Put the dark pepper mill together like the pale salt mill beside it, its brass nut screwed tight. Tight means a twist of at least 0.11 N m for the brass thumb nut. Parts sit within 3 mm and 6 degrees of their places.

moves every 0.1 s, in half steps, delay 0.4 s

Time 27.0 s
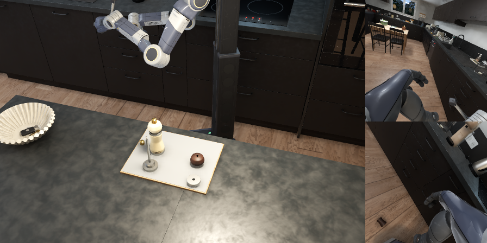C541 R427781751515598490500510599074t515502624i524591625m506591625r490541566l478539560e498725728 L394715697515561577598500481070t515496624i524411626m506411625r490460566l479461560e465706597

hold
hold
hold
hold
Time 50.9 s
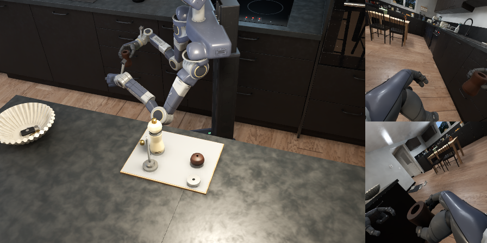C541 R400798756489531406401500512041t517519624i524575625m506574625r490543556l478542551e483806750 L394800697515562577598500481070t515496624i524411626m506411625r490460566l479461560e465791597

R502450498e498458502 L502450498e496456500
R502448498e498458504 L502448498e496456500
R502452498e498458502 L502452498e498458500
R502456500e498458502 L502458498e498458500
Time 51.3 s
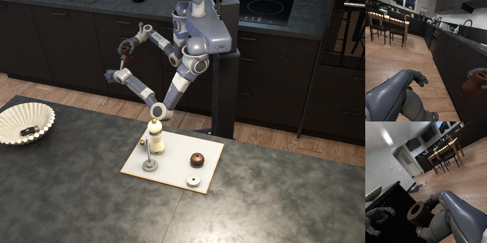C541 R400791756489531406401500512041t516519624i524575625m506574625r490543556l478542551e483799750 L394793697515561577598500481070t515496624i524411626m506411625r490460566l479461560e465784597

R502456498e498458502 L502456498e498458500
R502456498e500460502 L502456498e498458502
R502458498e500460500 L502460500e500460502
R502458498t501534489e498460500 L502460498e500460502
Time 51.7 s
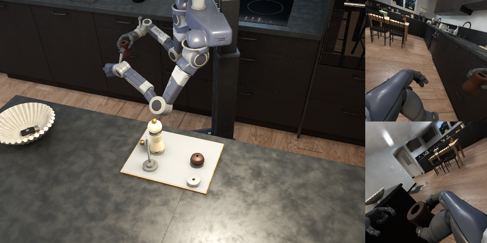C541 R400780756489531406401500512041t516519624i524575625m506574625r490543556l478542551e483790750 L394782697515562577598500481070t515496624i524411626m506411625r490460566l479461560e464775597

R502460498e500460500 L502460498e500460500
R502458498e500460502 L502456498e498458500
R502458498e498460502 L502458498e498458500
R502458498e498460500 L502460498e500460500
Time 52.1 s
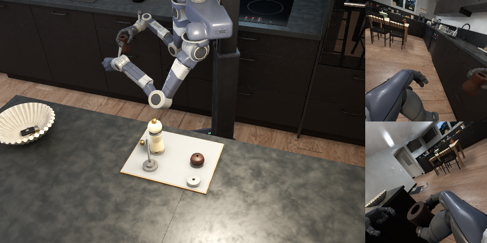C541 R400771756489531406401500512041t516519624i524575625m506574625r490543556l478542551e483781750 L394773697515562577598500481070t515496624i524411626m506411625r490460566l479461560e464765597

R502456498e498460502 L502458498e500460500
R502458498e500460502 L502458498e498460500
R502460498e500460502 L502460498e498460500
R502460498e498460500 L502460498e500460500
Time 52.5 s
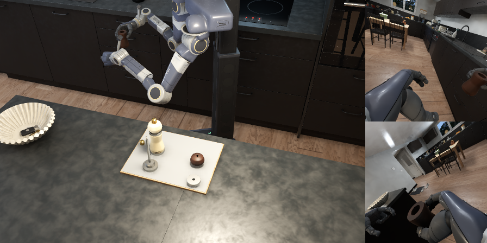C541 R400762756489531406401500512041t515519624i524575625m506575625r490543555l478542551e483772750 L394764697515562577598500481070t515496624i524411626m506411625r490460566l479461560e464756597

R502460498e498460500 L502460498e500460500
R502458498e500460502 L502458498e500460500
R502458498e500460502 L504460498e500460500
R502456498t504534489e498460500 L504458498e498460500
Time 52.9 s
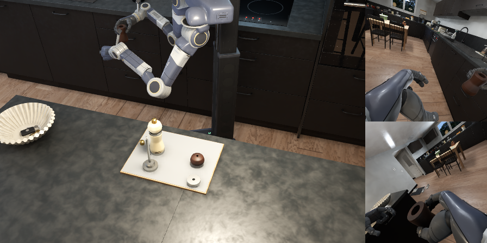C541 R400753756489531406401500512041t515519624i524575625m506575625r490543556l478542551e483763750 L394755697515562577598500481070t515496624i524411626m506411625r490460566l479461560e464748597

R502458498e498460500 L502460498e498460500
R502458498e500460500 L502458498e498460502
R504458498e500460502 L502458498e498460502
R504462498e500460500 L502462498e500460500
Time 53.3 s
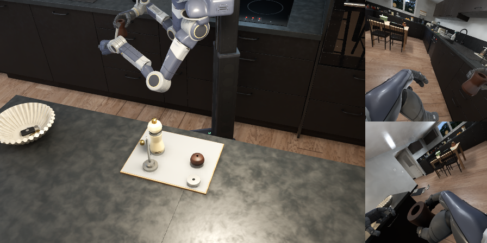C541 R400744756489531406401500512041t515519624i524575625m506575625r490543556l478542551e483754750 L394746697515562577598500481070t515496624i524411626m506411625r490460566l479461560e464739597

R502460498e498460500 L502460498e500460500
R502458498e498460502 L504460498e500460500
R502458498e500460502 L504460498e498460500
R502460498e500460500 L502460498e500460500
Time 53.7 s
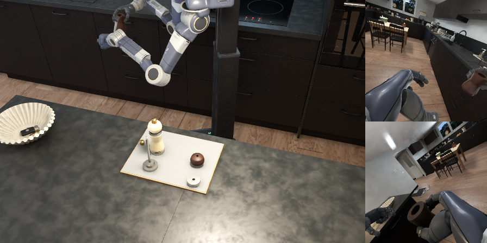C541 R400735756489531406401500512041t515519624i524575625m506575625r490543556l478542551e483745750 L394737697515562577598500481070t515496624i524411626m506411625r490460566l479461560e464730597

R502458498e498460500 L502456498e498458502
R502456498e498460500 L502456498e498458500
R504458498e500460502 L502458498e498460500
R504462498e500460500 L502464498e500462500
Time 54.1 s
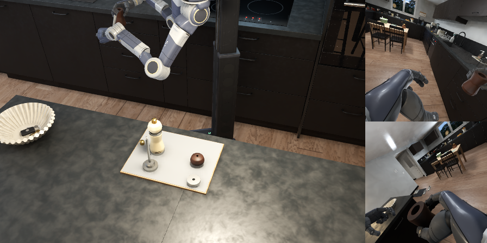C541 R400727756489531406401500512041t515519624i524575625m506575625r490543556l478542551e483736750 L394729697515562577598500481070t515496624i524411626m506411625r490460566l479461560e464721597

R502468498e500460498 L504470498e504464500
R502478498e500468498 L504478498e504470500
R502486498e500482500 L502486496e500482500
R502490498 L502492498
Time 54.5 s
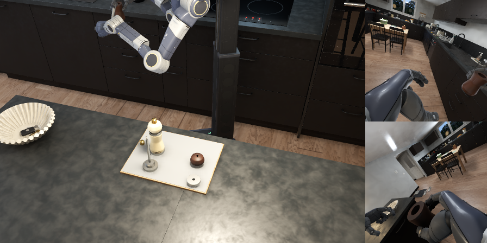C541 R400718756489531406401500512041t515519624i524575625m506575625r490543556l478542551e483727750 L394720697515561577598500481070t515496624i524411626m506411625r490460566l479461560e464712597

hold
hold
hold
hold
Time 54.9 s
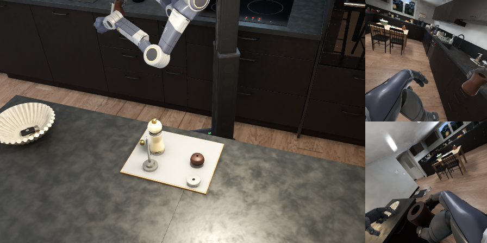C541 R400713756489531406401500512041t515519624i524575625m506575625r490543556l478542551e483721750 L394715697515562577598500481070t515496624i524411626m506411625r490460566l479461560e465706597

B501501503
B502503509
Rt505534489 B503505517
B504508525
B506511533
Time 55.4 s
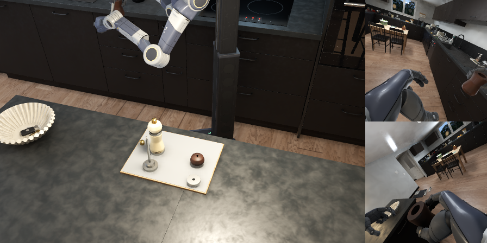C541 R399713756489531406401500512041t515519624i524575625m506575625r490543556l478542551e483721750 L394715697515562577598500481070t515496624i524411626m506411625r490460566l479461560e465706597

B508513540
B509515546
B509518553
L504498498 B510520559
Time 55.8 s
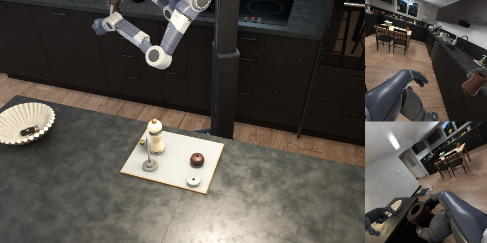C541 R395713748493531405400500507041t516519624i524575625m506574625r490543555l478542551e479721745 L392715689511562578599500486070t515496624i524411626m506411625r490460566l479461560e468706592

B511521564
B512522569
B513524573
R504498498 B513525576
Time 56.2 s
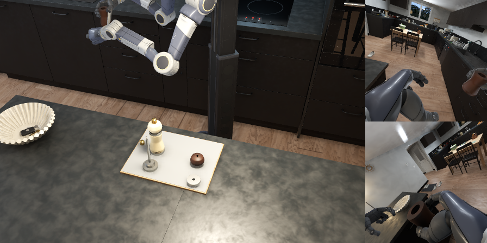C541 R383713722507531405400500493041t516519624i524575625m506574625r490543555l478542551e467721731 L389715663500562579600500501070t515496624i524411626m506411625r490460566l479461560e478706578

B513526578
B514527580
Rt502534489 B514527581
B513526581
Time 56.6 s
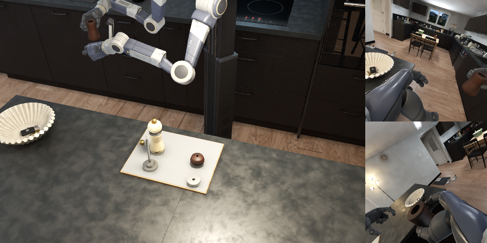C541 R374713681527531409404500472041t517519624i524575625m506574625r490543555l478542551e453721708 L392715624483562577598500522070t515496624i524411626m506411625r490460566l479461560e497706560

B513526580
B514526578
B513525575
B512524572
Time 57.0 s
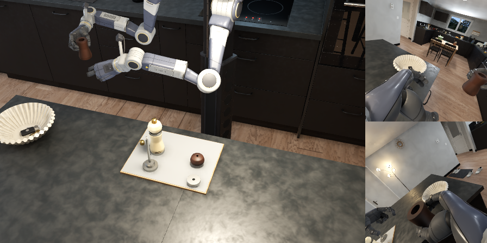C541 R373713632549531418414500449041t516519624i524575625m506574625r490543555l478542551e444721678 L405715581465561571589500545070t515496624i524411626m506411625r490460566l479461560e522706545

B512523568
B511521564
B510519558
B509517552
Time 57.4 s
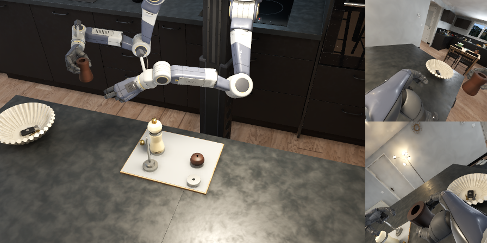C541 R385713585567531432429500430041t516519624i524575625m506575625r490543555l478542551e442721647 L428715544449561560576500565070t515496624i524411626m506411625r490460566l479461560e550706537

B508515546
B507512539
B506510531
B505507524
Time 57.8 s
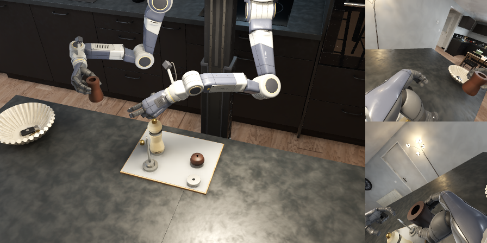C541 R403713549579531447445500417041t516519624i524575625m506575625r490543555l478542551e447721621 L453715518438561548561500579070t515496624i524411626m506411625r490460566l479461560e574706535

B503505516
B501503508
hold
hold
